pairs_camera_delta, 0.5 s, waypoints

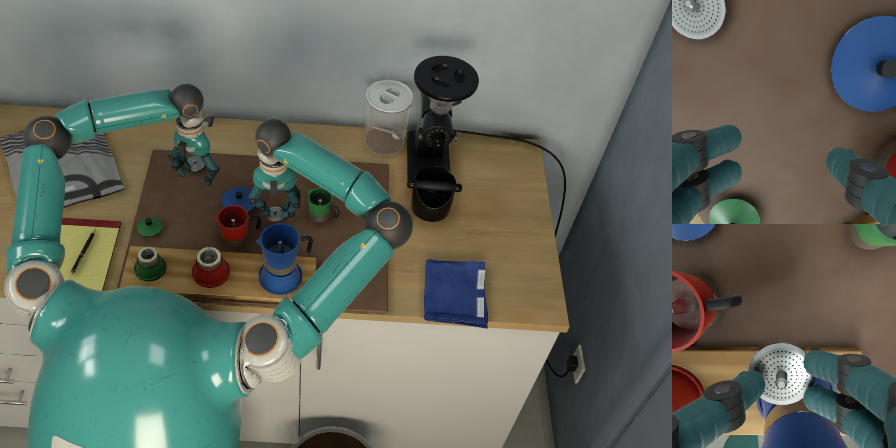R -135 -31 1808, -4 62 79, 100 1 4, 22, tips 0 -20 145, 12 20 147, -12 19 146. L -334 -119 1926, -5 63 77, 87 41 -28, 50, tips 0 34 145, 12 -33 147, -12 -33 146. Base. Camera 1551, 4 -62 -78

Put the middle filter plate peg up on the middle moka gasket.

R: position x=-131 y=+6 z=-52 rotation rx=-0.4 ry=-0.2 rz=-0.1 grip=-15 thumb thumb_x=+0 thumb_y=+9 thumb_z=-3 index index_x=+0 index_y=-8 index_z=-2 middle middle_x=+0 middle_y=-7 middle_z=-2 | L: position x=-24 y=-65 z=+95 rotation rx=+0.3 ry=+0.2 rz=+0.2 grip=-1 thumb thumb_x=+0 thumb_y=+0 thumb_z=+0 index index_x=+0 index_y=+0 index_z=+0 middle middle_x=+0 middle_y=+0 middle_z=+0 | base forward=+0 left=+0 turn_left=+0.0
